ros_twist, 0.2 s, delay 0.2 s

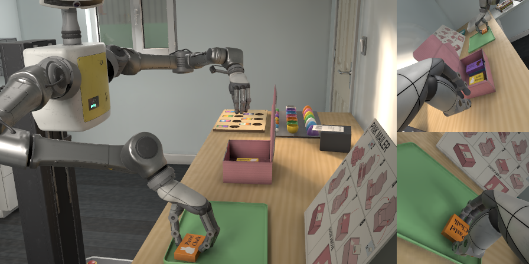R 572 -513 862, 0 -9 -100, 100 -5 0, 44, tips 13 19 134, 25 79 135, 6 79 135, -11 77 131. L 601 194 1003, 6 -16 -98, -36 92 -17, 6, tips 17 -39 134, 25 -61 135, 7 -61 136, -11 -62 131. Base. Camera 755 -1296 1347, -20 94 -28, 98 20 -3

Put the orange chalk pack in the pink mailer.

right_twist: {linear: {x: -0.001, y: -0.002, z: 0.100}, angular: {x: 0.00, y: 0.00, z: 0.00}}
right_gripper: {position: 0.030}
right_thumb: {thumb_x: -0.004, thumb_y: 0.005, thumb_z: 0.001}
right_index: {index_x: 0.000, index_y: 0.000, index_z: 0.000}
right_middle: {middle_x: 0.000, middle_y: 0.000, middle_z: 0.000}
right_ring: {ring_x: 0.000, ring_y: 0.000, ring_z: 0.000}
left_twist: {linear: {x: 0.000, y: 0.000, z: 0.000}, angular: {x: 0.00, y: 0.00, z: 0.00}}
left_gripper: {position: 0.006}
left_thumb: {thumb_x: 0.000, thumb_y: 0.000, thumb_z: 0.000}
left_index: {index_x: 0.000, index_y: 0.000, index_z: 0.000}
left_middle: {middle_x: 0.000, middle_y: 0.000, middle_z: 0.000}
left_ring: {ring_x: 0.000, ring_y: 0.000, ring_z: 0.000}
cmd_vel: {linear: {x: 0.000, y: 0.000}, angular: {z: 0.00}}
